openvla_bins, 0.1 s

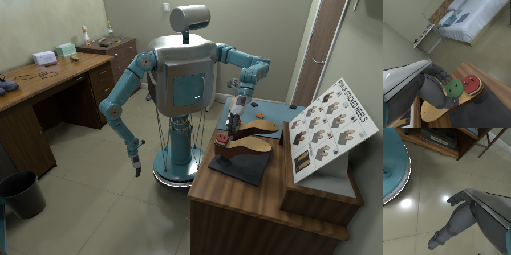R -382 270 1491, -35 50 79, 41 84 -35, 96, tips 15 -12 123, 21 106 124, 4 106 125. L 185 -2 949, -1 84 55, 41 -50 76, 44, tips 15 -16 124, 24 -75 126, 7 -75 125. Base. Camera 1476, 1 -83 -55

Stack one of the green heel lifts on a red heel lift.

128 128 128 128 128 128 255 128 128 128 128 128 128 128 128 128 123 131 124 128 133 131 78 128 128 128 128 128 128 128 128 128 128 128 128
